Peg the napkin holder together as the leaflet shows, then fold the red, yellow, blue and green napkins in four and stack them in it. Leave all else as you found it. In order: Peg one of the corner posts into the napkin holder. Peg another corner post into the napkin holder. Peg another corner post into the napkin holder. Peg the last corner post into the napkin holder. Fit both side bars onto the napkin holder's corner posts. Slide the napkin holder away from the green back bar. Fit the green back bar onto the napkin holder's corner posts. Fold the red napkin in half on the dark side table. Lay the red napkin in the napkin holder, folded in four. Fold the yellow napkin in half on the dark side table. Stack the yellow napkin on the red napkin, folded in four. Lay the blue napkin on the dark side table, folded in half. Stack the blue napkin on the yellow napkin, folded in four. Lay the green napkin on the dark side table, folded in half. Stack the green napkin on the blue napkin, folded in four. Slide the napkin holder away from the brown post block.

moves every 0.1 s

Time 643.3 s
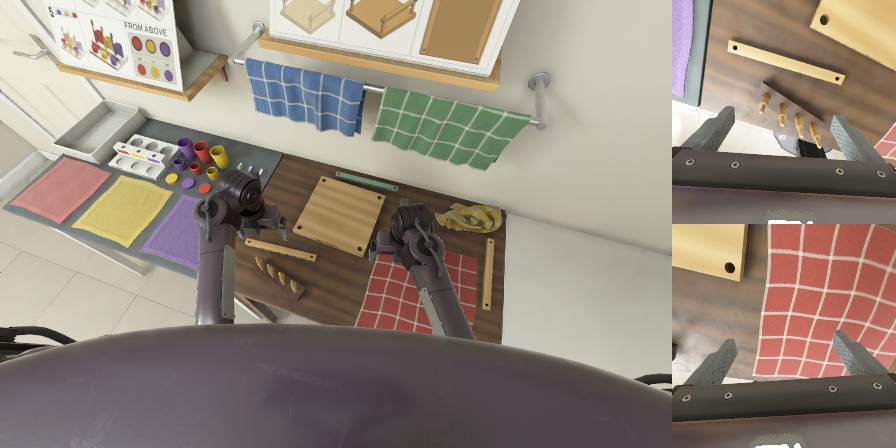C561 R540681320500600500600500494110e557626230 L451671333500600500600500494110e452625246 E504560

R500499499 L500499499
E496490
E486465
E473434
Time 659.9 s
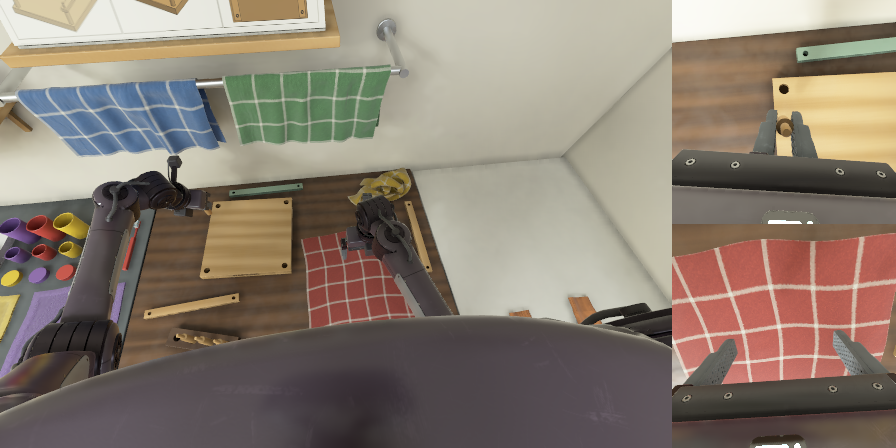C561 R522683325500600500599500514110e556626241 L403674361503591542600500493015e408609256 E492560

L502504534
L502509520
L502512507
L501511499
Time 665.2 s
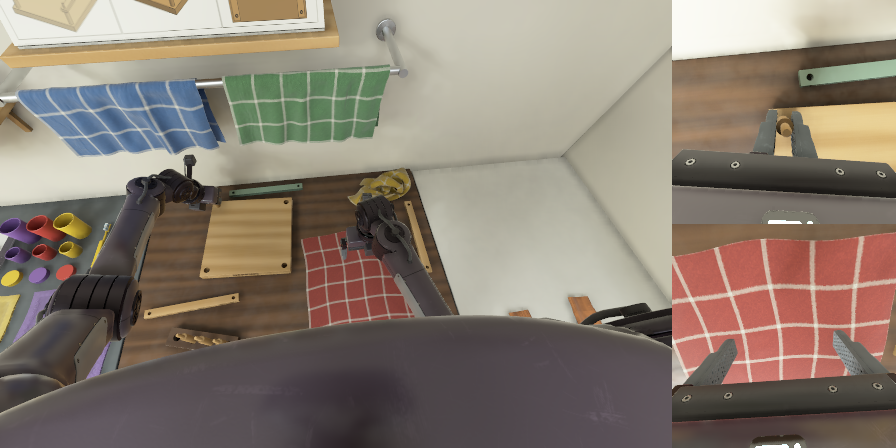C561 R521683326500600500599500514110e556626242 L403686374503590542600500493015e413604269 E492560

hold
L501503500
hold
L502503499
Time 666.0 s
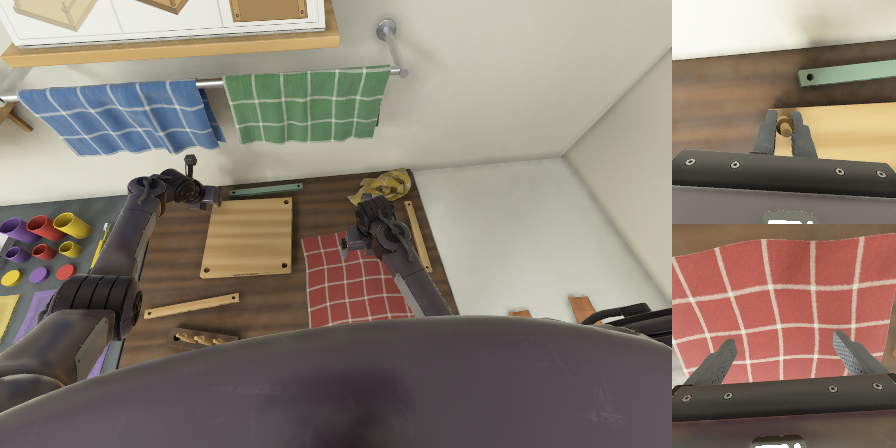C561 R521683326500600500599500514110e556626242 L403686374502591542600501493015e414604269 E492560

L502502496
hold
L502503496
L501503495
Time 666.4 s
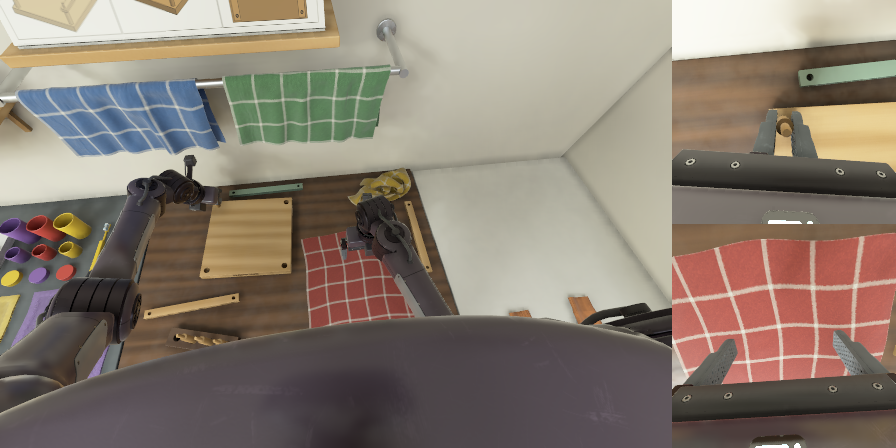C561 R521683325500600500599500514110e556626241 L403686373503590543600501493015e413605268 E492560

hold
L500504496
L499504496
L498504496
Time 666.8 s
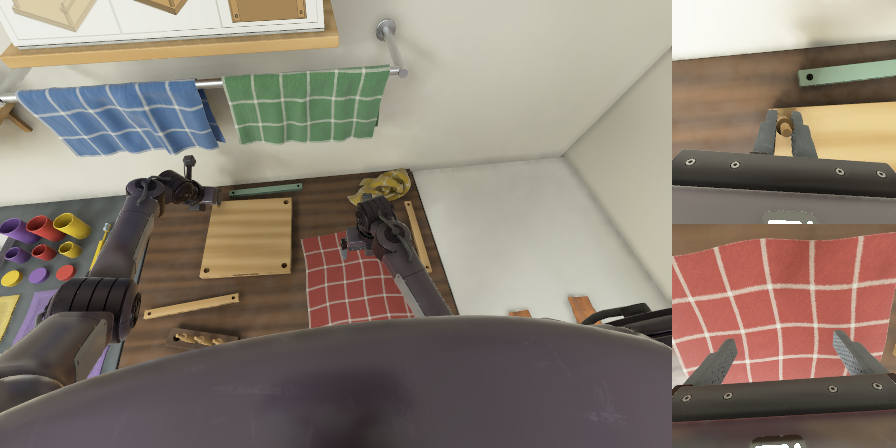C561 R521683326500600500599500514110e556626241 L403686373503590543600500493015e413604268 E492560

L498504497
L498504498
L498504499
L497504499
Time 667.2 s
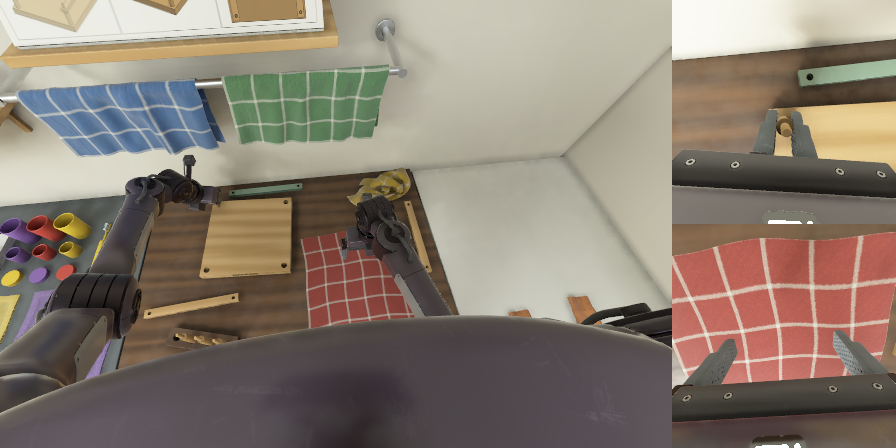C561 R521683326500600500599500514110e555626242 L403686374504590543600499492015e413604270 E492560

L497504500
L498503500
L499503501
hold
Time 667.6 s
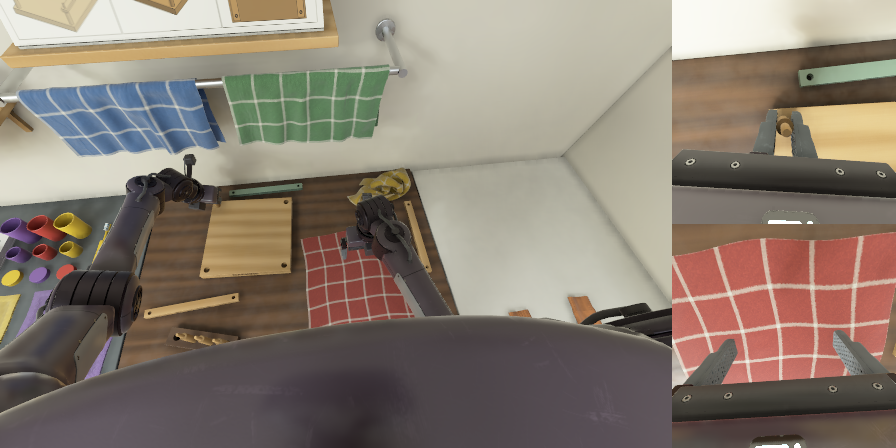C561 R521683326500600500599500514110e555626242 L403686374504591542600499492015e413603271 E492560

L499503502
L500503501
L501502501
L502502501
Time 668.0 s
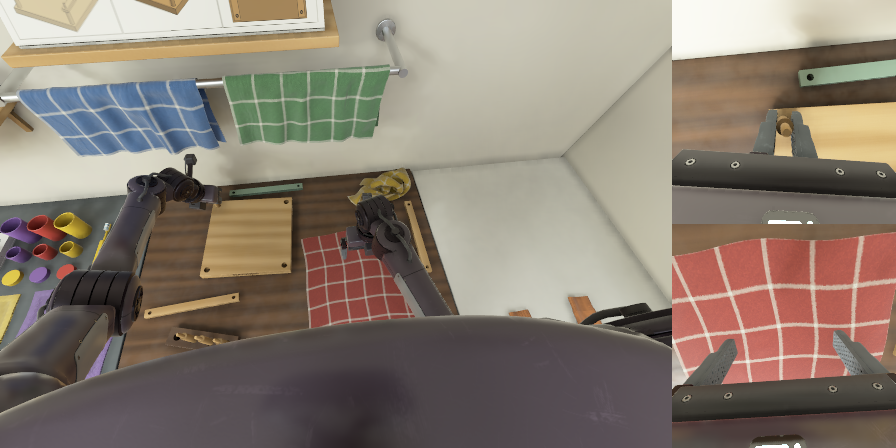C561 R521683326500600500599500514110e555626242 L403686374503591541600500493015e414603271 E492560

L503502501
L503502500
L504502499
L505502498
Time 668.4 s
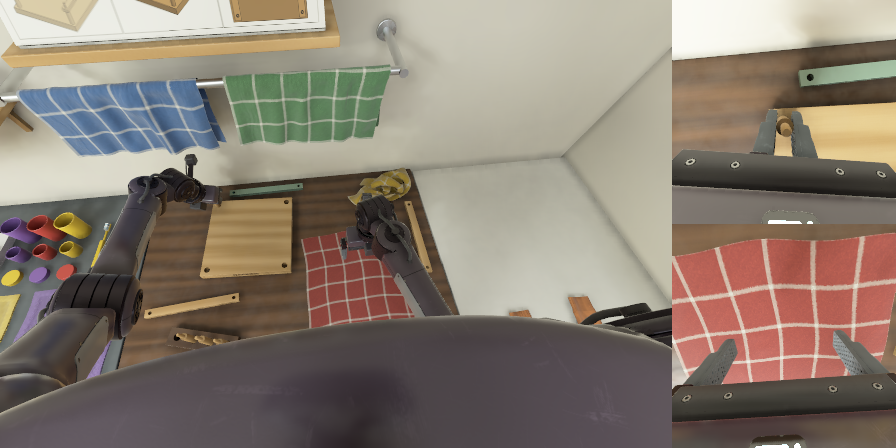C561 R521683326500600500599500514110e556626242 L403686374502591542600501493015e414604270 E492560

hold
L505502497
L505502496
L505502495
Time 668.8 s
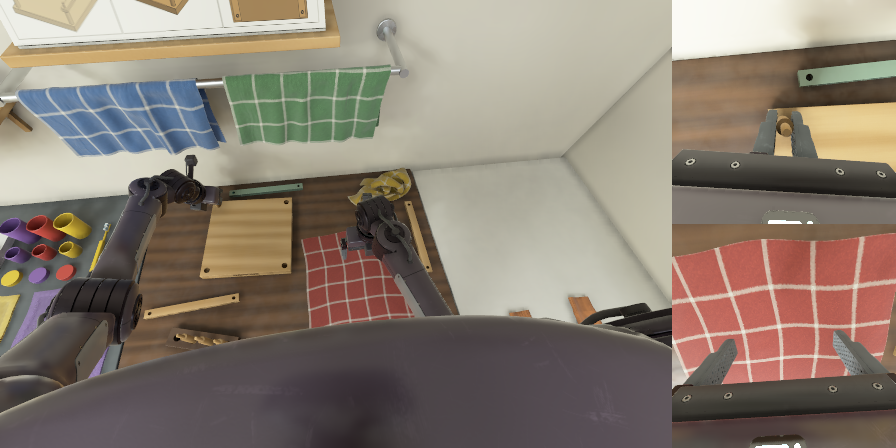C561 R522683325500600500599500514110e556626241 L404686373502590543600501493015e414605268 E492560

L504503494
L503503494
L502503493
L501504493
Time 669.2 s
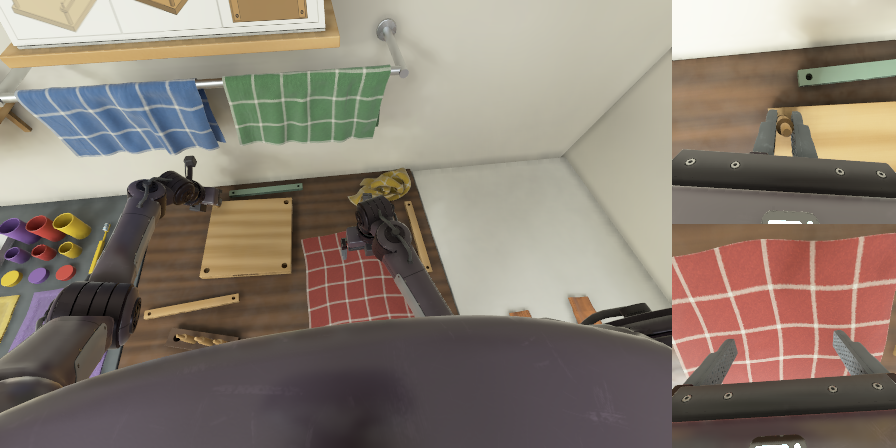C561 R522683325500600500599500514110e556626241 L404686373502590544600501493015e413605266 E492560

L501504493
L499504493
L498505494
L497505494
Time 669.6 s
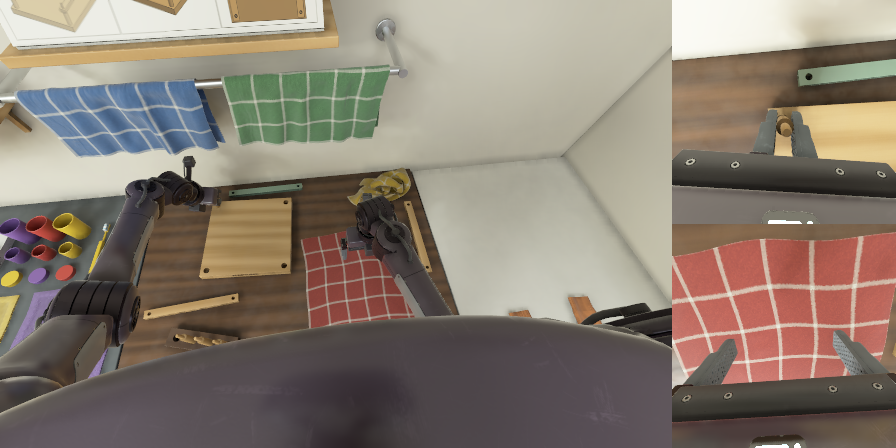C561 R521683325500600500599500514110e556626241 L403686373504590544600500493015e413605267 E492560

L496505494
L495505494
L494505495
L493505496
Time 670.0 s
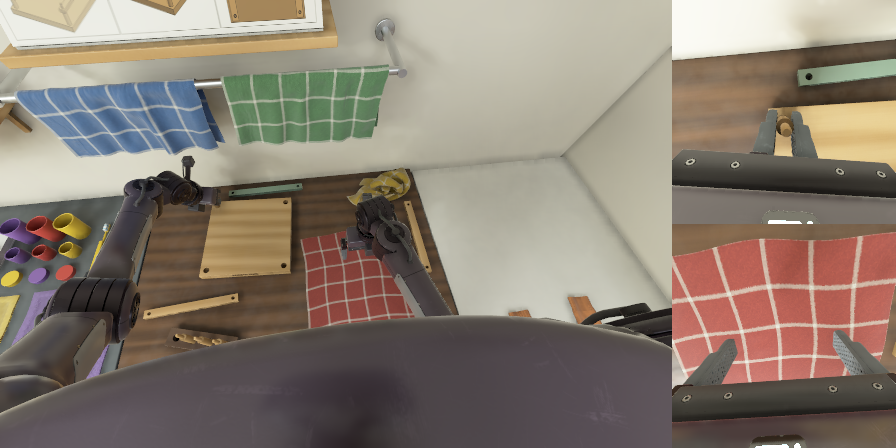C561 R521683326500600500599500514110e555626241 L402686373505590544600499492015e412604268 E492560

L493505497
L493504497
L493504499
L492504500
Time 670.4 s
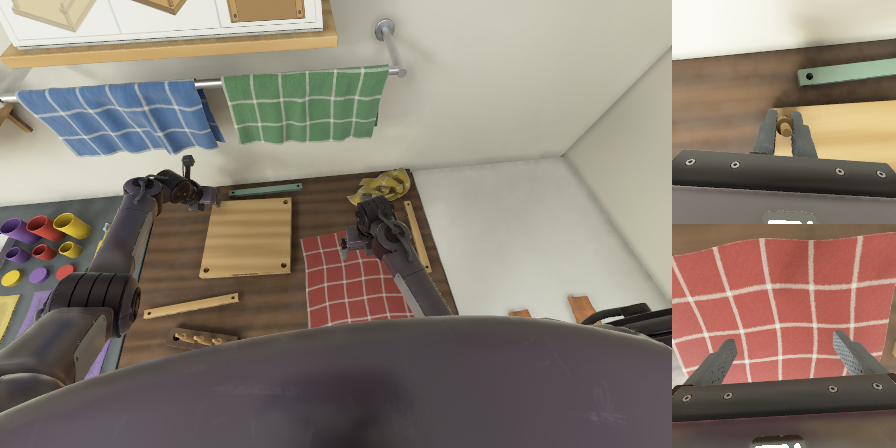C561 R521683326500600500599500514110e555626242 L402686374505590542600498492015e412603270 E492560

L493504500
L495504499500500502500
L496503498
L498503498
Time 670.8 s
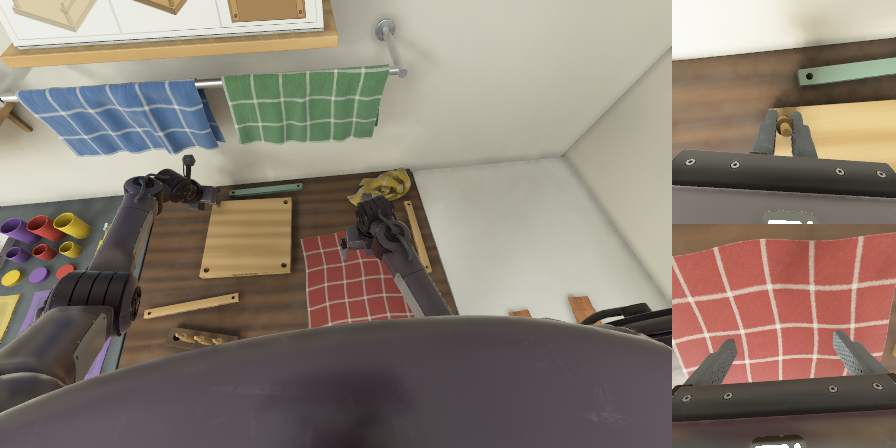C561 R521683326500600500599500514110e555626242 L403686374505591542600499491015e413603270 E492560

L499503497
L500503496
L501503496500500501500
hold
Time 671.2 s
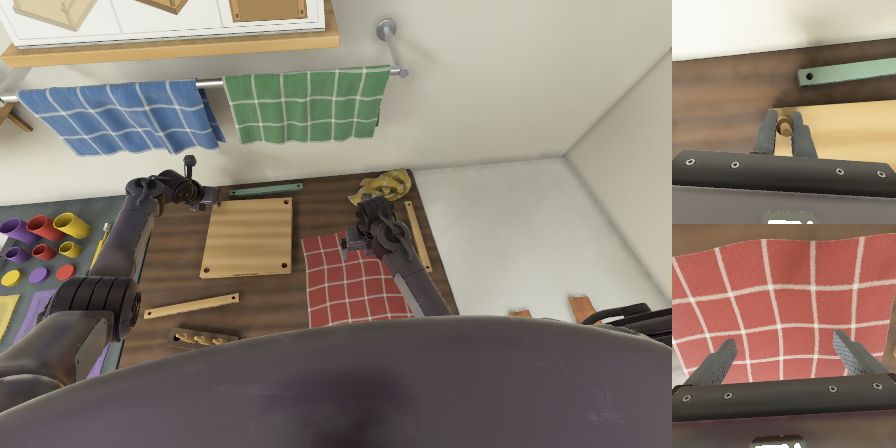C561 R521683326500600500599500514110e556626242 L403686373504590543600500491015e413604268 E492560

L502503496
hold
L501503497
L502503497
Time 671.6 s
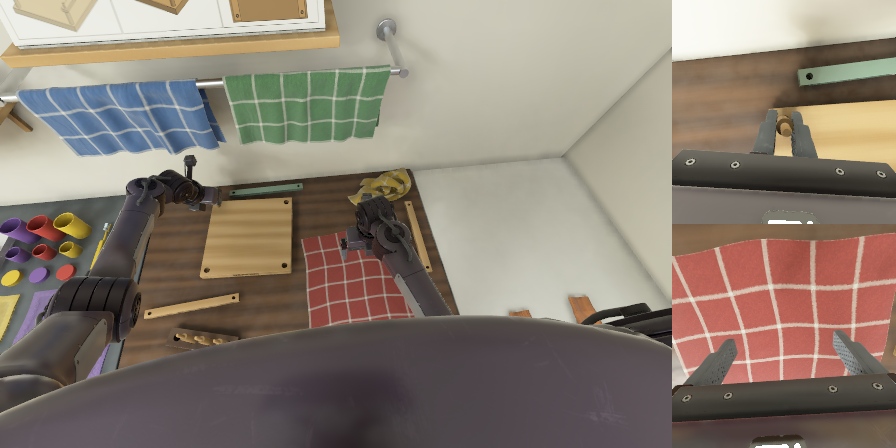C561 R521683326500600500599500514110e556626241 L403686373503590543600500491015e413604268 E492560

L504504497
hold
L505504498
L506503497
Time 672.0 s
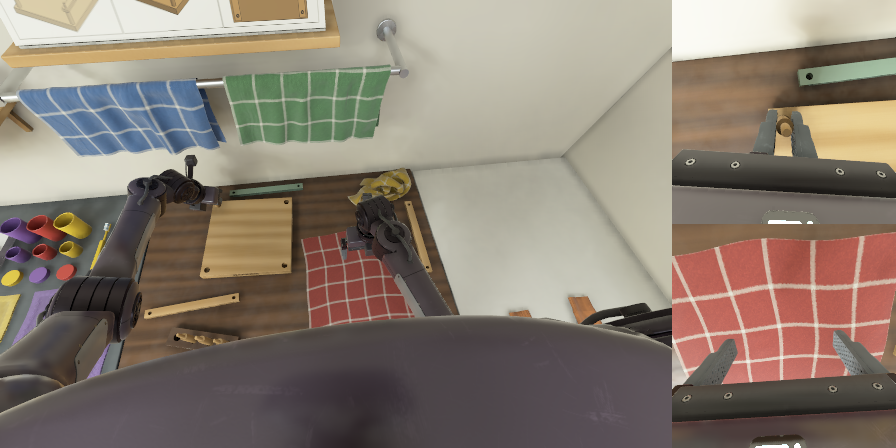C561 R522683326500600500599500514110e556626242 L404686373503590543600501492015e414604269 E492560

L507504497
L507504497
L508503496
hold
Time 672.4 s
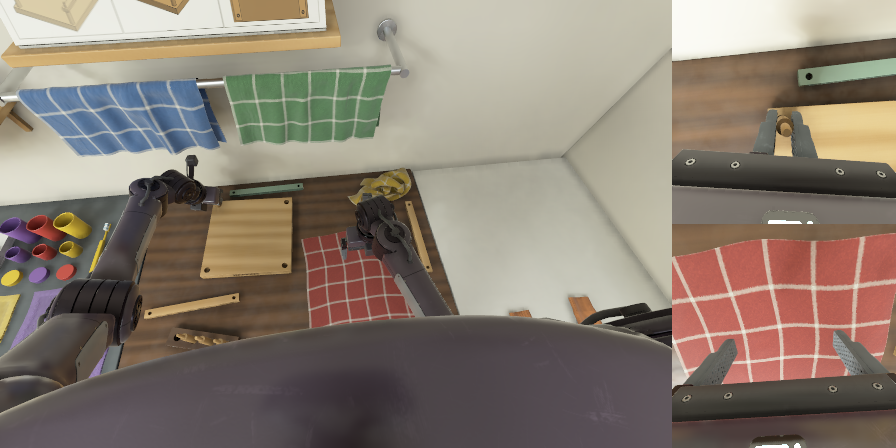C561 R522683326500600500599500514110e556626241 L404686373502590543600502492015e414605267 E492560

L509504495
L510504494
hold
L506504495499501499500
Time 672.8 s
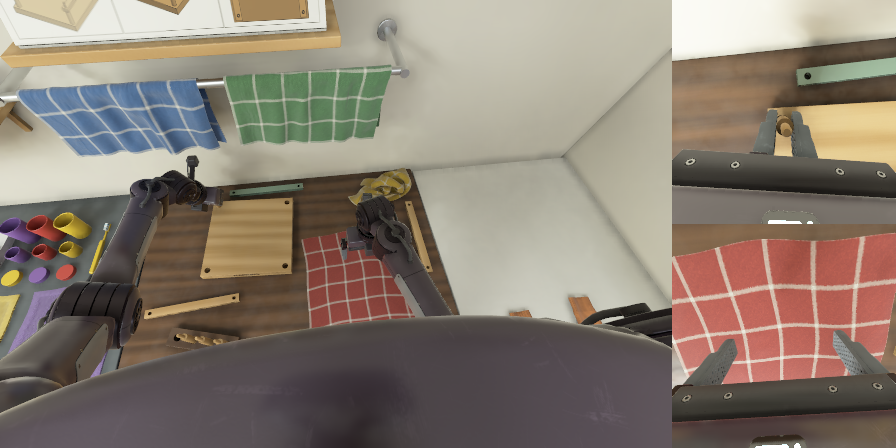C561 R522683325500600500599500514110e556626241 L405686373502590544600502492015e414606266 E492560

L504505496499501500500
L503506496499501501500
L502507497500500502500
L501508497
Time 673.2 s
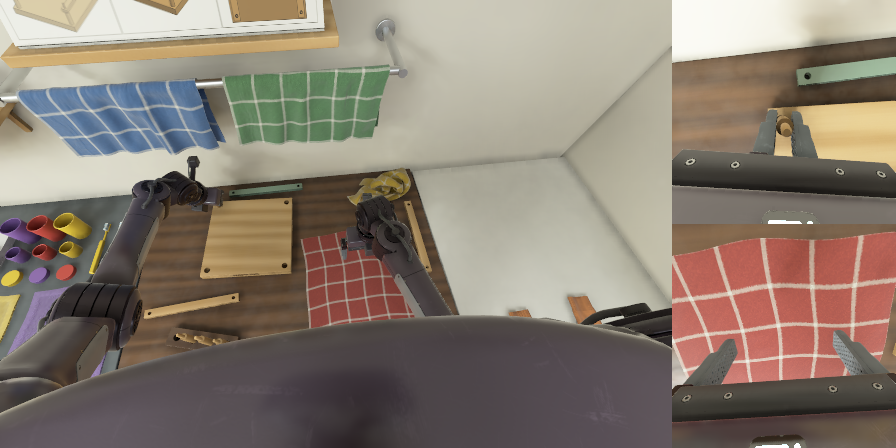C561 R521683326500600500599500514110e556626242 L404686373500590544600504492015e413606267 E492560

L501509497
L501510497
L501511497
L501512497
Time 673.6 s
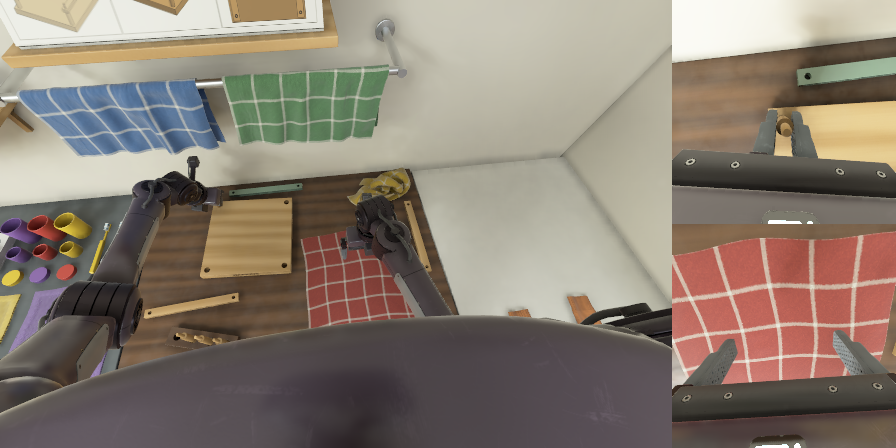C561 R521683326500600500599500514110e555626243 L404686374500589545600504492015e413606268 E492560

L501513496
L500500500500500500500
hold
hold
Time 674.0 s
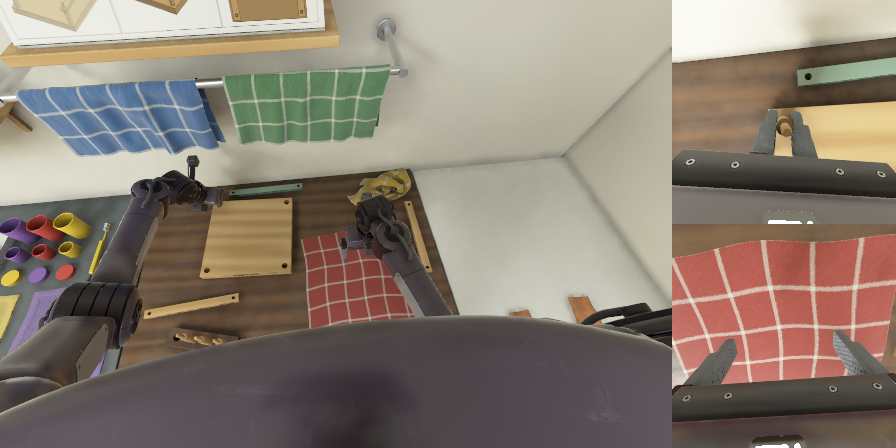C561 R521683326500600500599500514110e556626242 L404685373500590544600504492015e413606266 E492560

hold
hold
L500501499
L500504500500500500500
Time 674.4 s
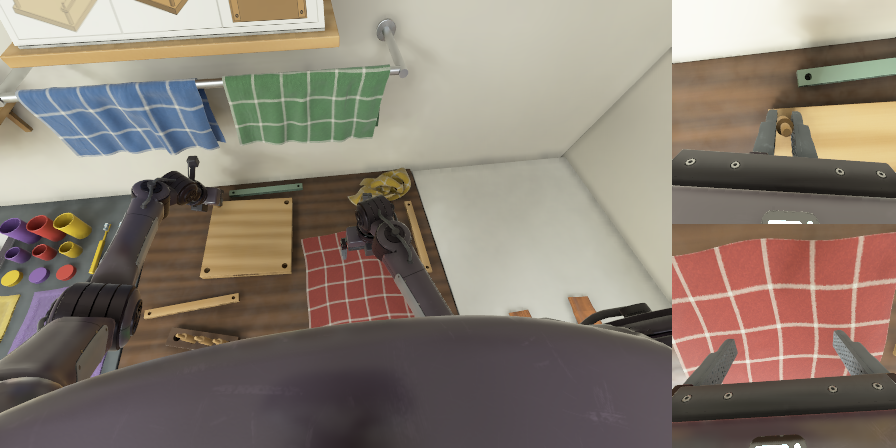C561 R521683326500600500599500514110e556626242 L404686373500590544600504492015e413606266 E492560

L500507500
L500510500500500499500
L499513499499500499500
L499515499499500499500
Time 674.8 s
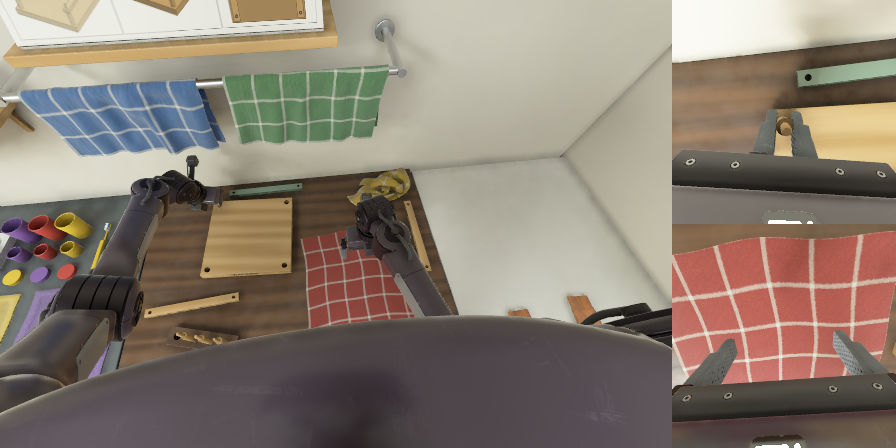C561 R521683327500600500599500514110e555626243 L403686375502590544600502492015e413604270 E492560

L499517499499499499500
L499518498498499499500
L499519497
hold
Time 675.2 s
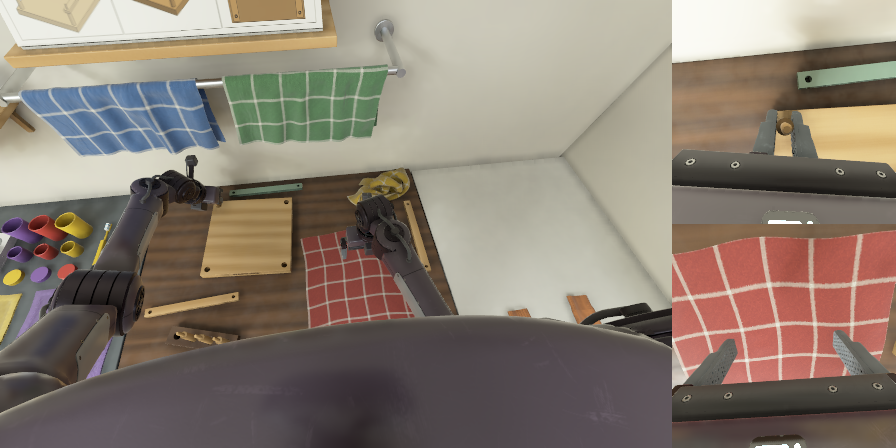C561 R521683327500600500599500514110e554626244 L403686376503590544600501492015e413603273 E492560

L500519497498500500500
L500520496
hold
hold
hold
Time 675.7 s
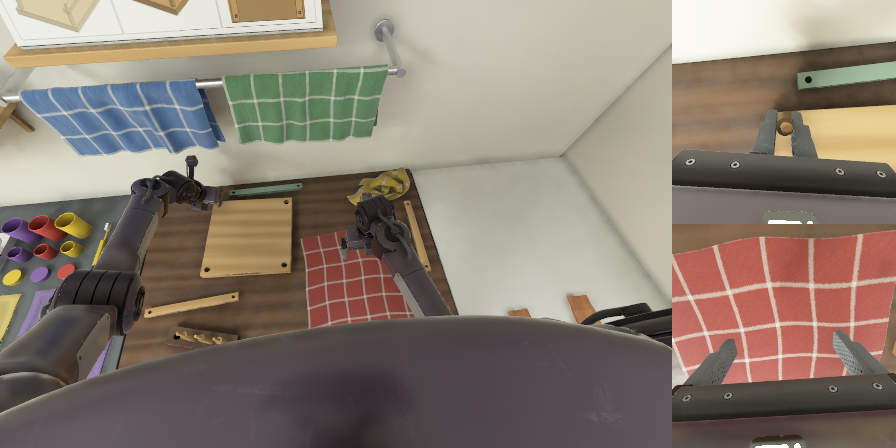C561 R521683327500600500599500514110e554626244 L403686376503589545600501492015e414603272 E492560

L500520496
hold
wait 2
L500520495
hold
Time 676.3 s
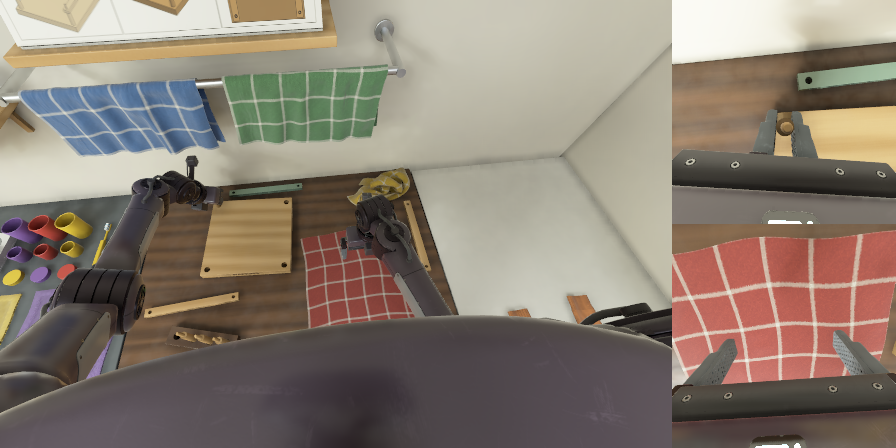C561 R521683327500600500599500514110e554626244 L403687376503589545600501492015e414603273 E492560

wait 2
L500518495
hold
L500517494
L500516494
hold
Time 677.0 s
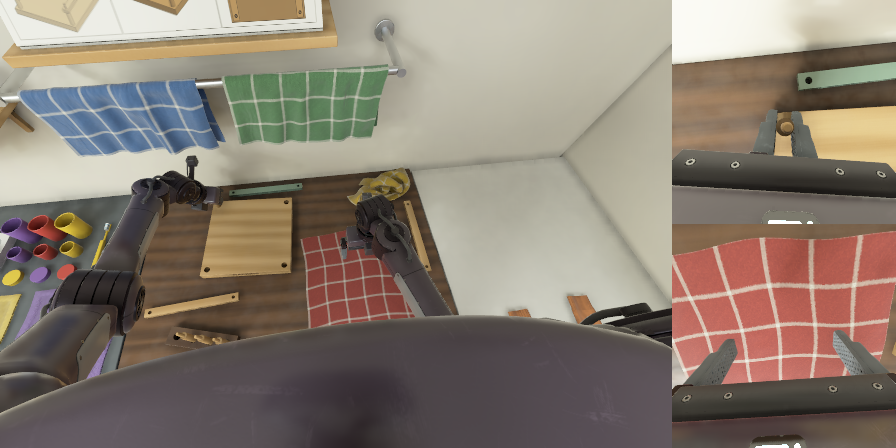C561 R521683327500600500599500514110e555626243 L403687376503589545600501492015e414603272 E492560

hold
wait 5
L500515494
L500513493
L500511492
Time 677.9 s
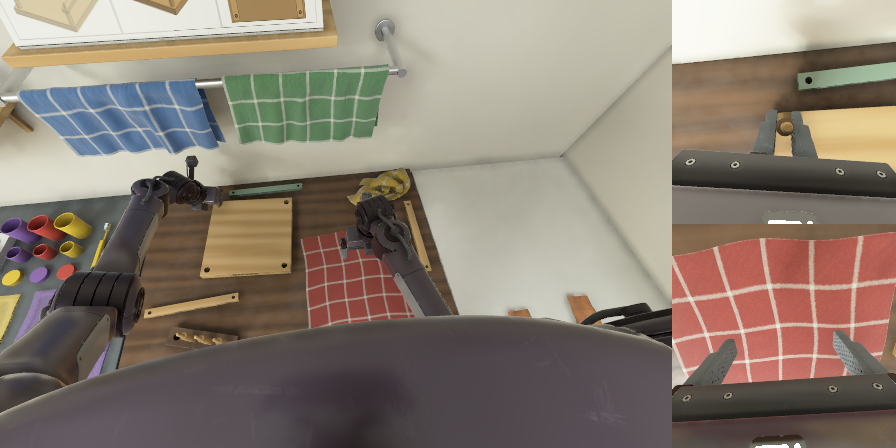C561 R521683327500600500599500514110e555626243 L403687376503589545600501492015e414604271 E492560

L500510490
L500508490
L500507489
hold
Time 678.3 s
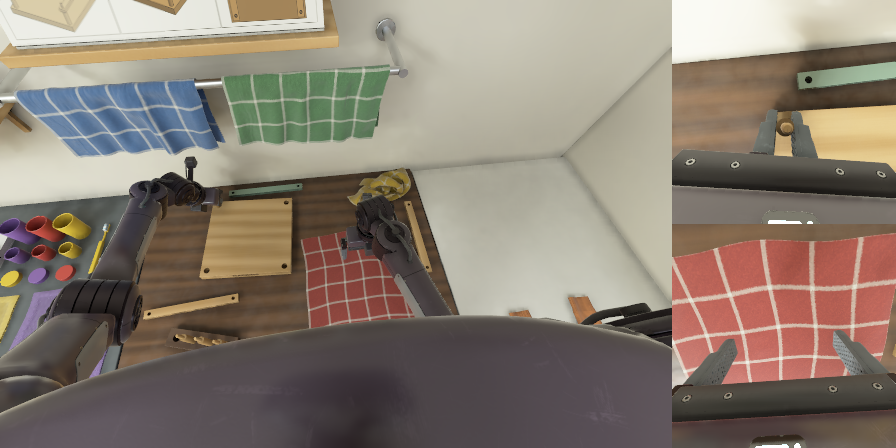C561 R521683325500600500599500514110e556626241 L403687374503589546600501492015e413605267 E492560

hold
hold
hold
hold
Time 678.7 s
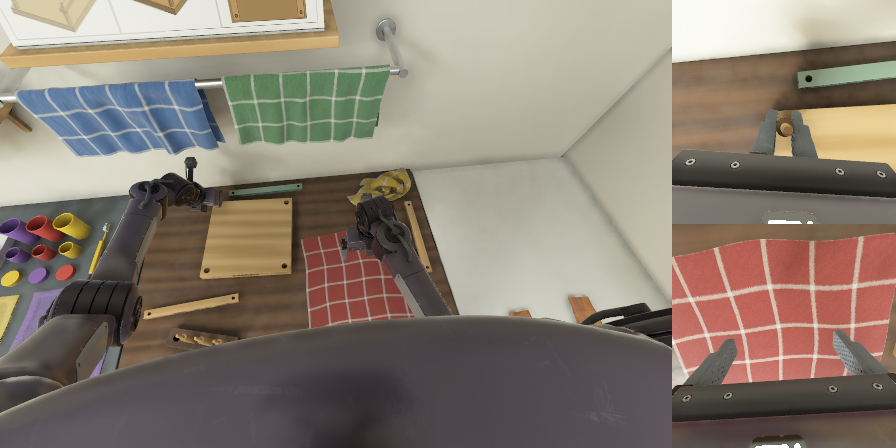C561 R521683325500600500599500514110e556626241 L404687374503589546600501492015e413605267 E492560

L500506491
L500505491
L500504492
L500503492
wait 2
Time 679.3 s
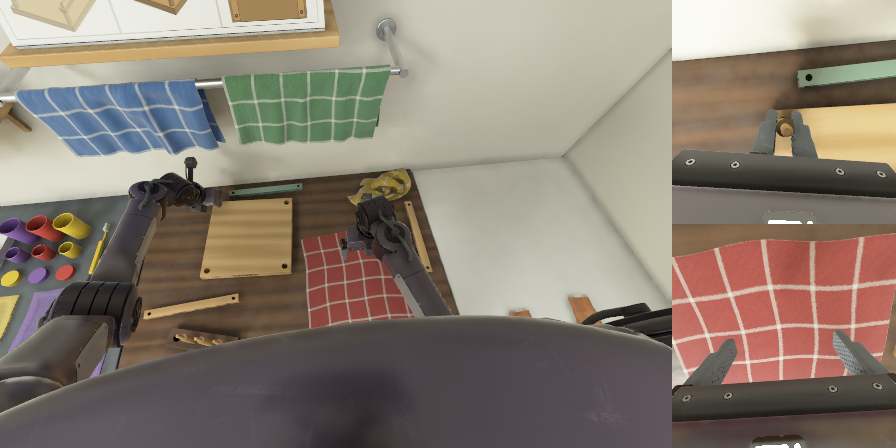C561 R521683325500600500599500514110e556626241 L404687373503589545600500492015e413605266 E492560

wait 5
L500501494
L500500495
L500498496
L500497496
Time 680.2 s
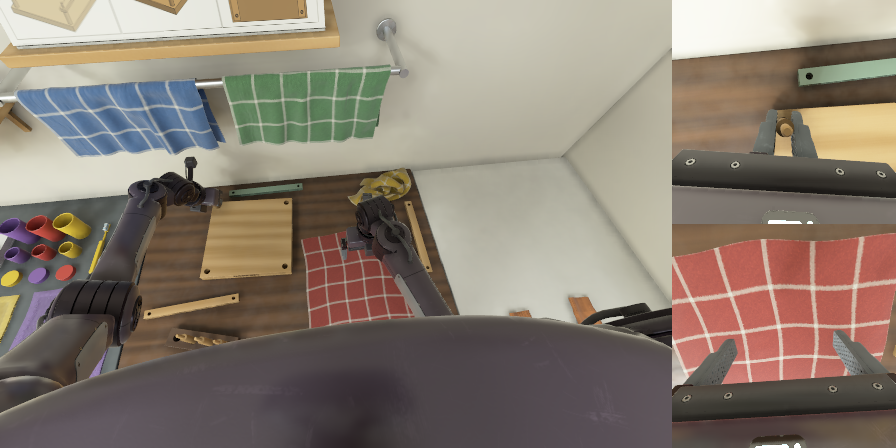C561 R522683325500600500599500514110e556625241 L404687373503590544600500492015e413605267 E492560

hold
hold
L501498497
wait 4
L501497497
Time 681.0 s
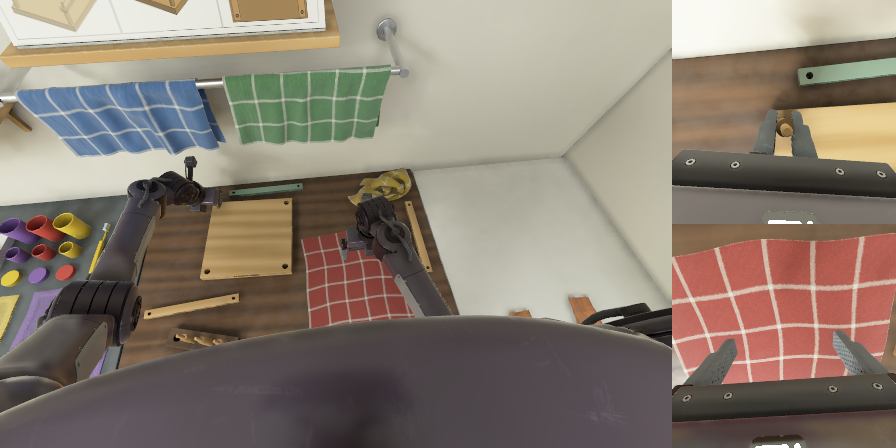C561 R522683325500600500599500514110e556626241 L404686373503590543600500492015e413605267 E492560

L501496497
L501496497
L501496497
hold
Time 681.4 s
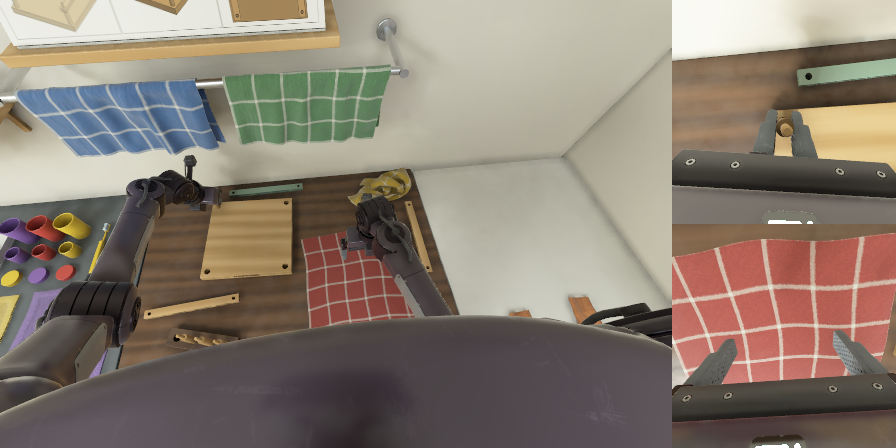C561 R522683325500600500599500514110e556626241 L404685373503590543600501492015e413605266 E492560

hold
L500498497
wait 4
L501500497
L501501497
L501503497
L501504497
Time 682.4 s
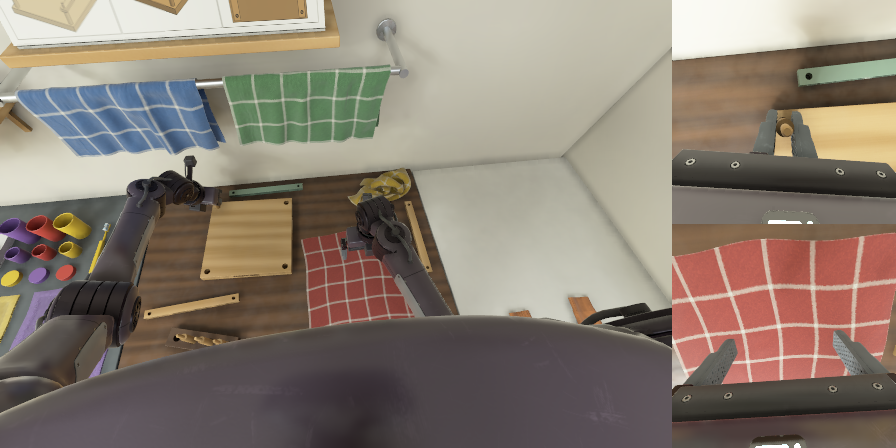C561 R522683325500600500599500514110e556626241 L404686373503590544600500492015e413605267 E492560

L501504497
L501504498
L501505498
L501507498
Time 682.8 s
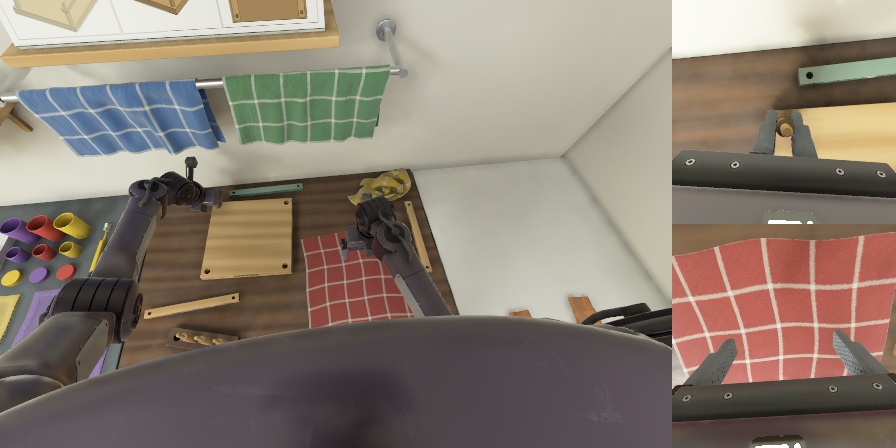C561 R521683326500600500599500514110e556626242 L403687373503590544600501492015e414605269 E492560

L501508499
hold
L500509499
hold
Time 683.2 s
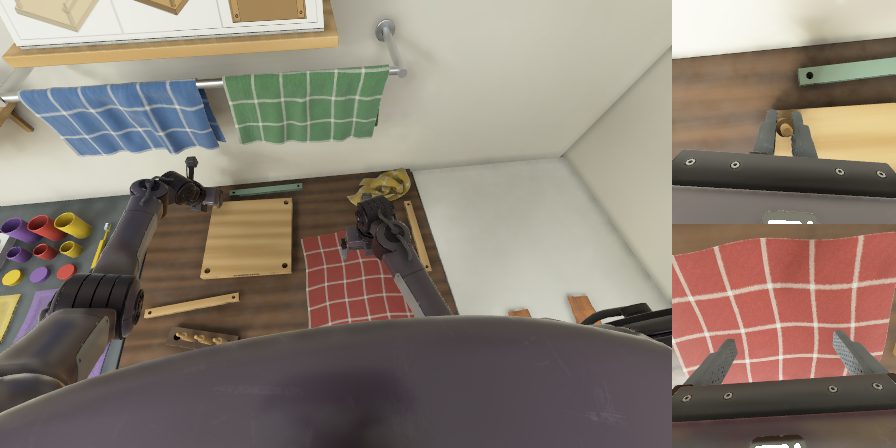C561 R521683326500600500599500514110e555626243 L403687374503590543600501492015e414604271 E492560

hold
hold
L501509498
hold
hold
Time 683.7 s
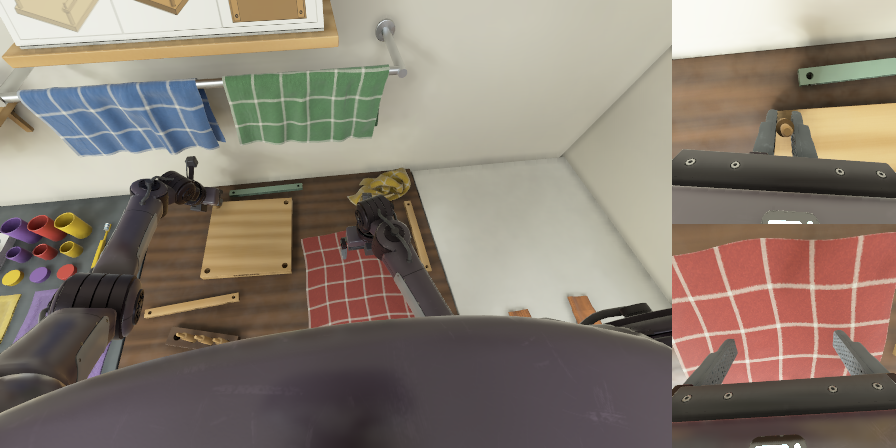C561 R521683326500600500599500514110e555626243 L403687374503590543600501492015e414604270 E492560

L501506498
L501504497
L501501497
L501498496
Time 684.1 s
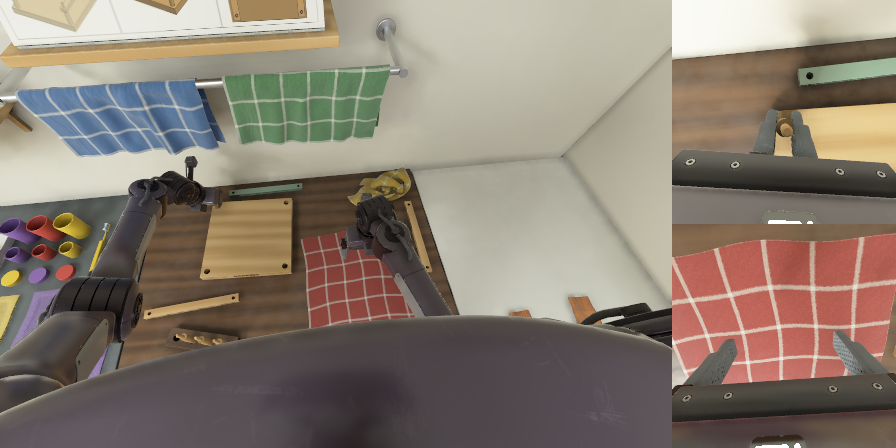C561 R521683326500600500599500514110e556626242 L403687373503590543600501492015e414605268 E492560

L501496496
L501495497
L501495497
hold
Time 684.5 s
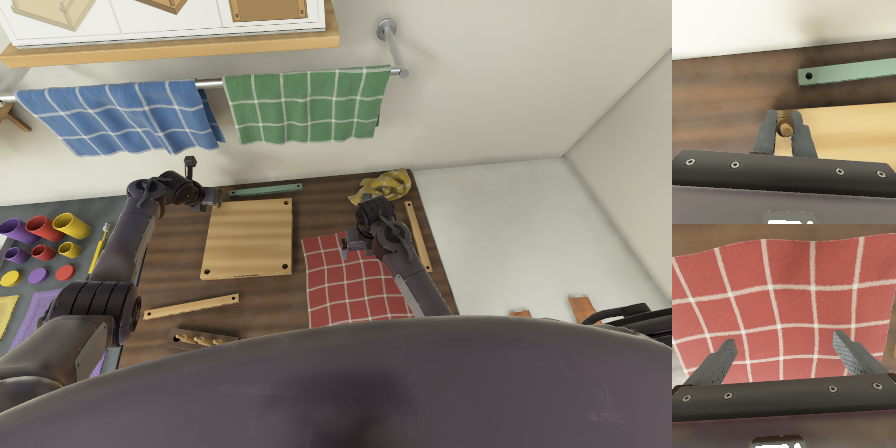C561 R522683325500600500599500514110e556625241 L404686372503590543600501492015e413605266 E492560

hold
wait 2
L500500497
L500501497
L501502497
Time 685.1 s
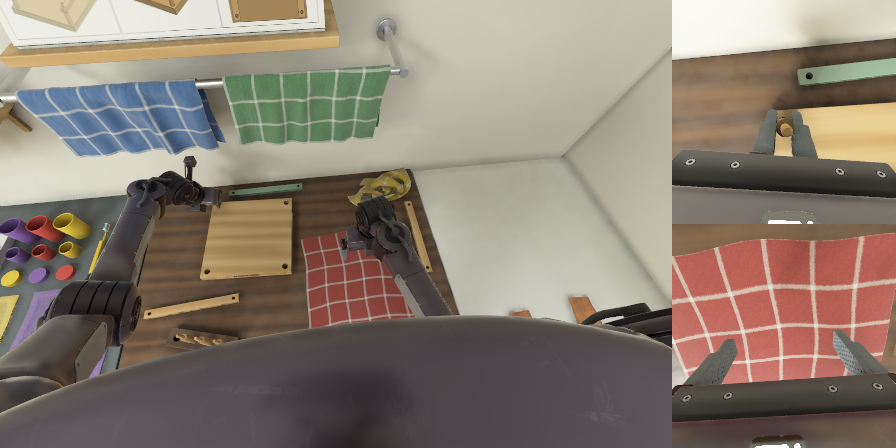C561 R522683325500600500599500514110e556626241 L404686373503590544600500492015e413605267 E492560

L501502497
L501502497
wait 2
L501500497499500500517
hold
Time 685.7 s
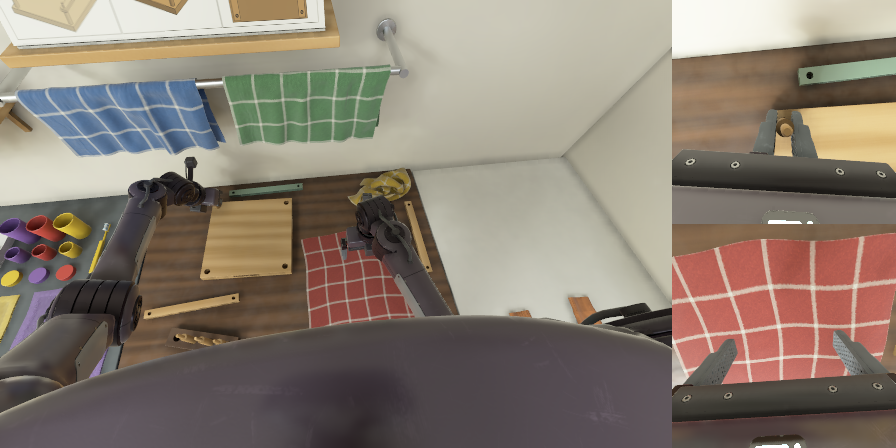C561 R521683325500600500599500514110e556625241 L404687373503590544600500492015e414605267 E492560

hold
hold
L501498499
hold
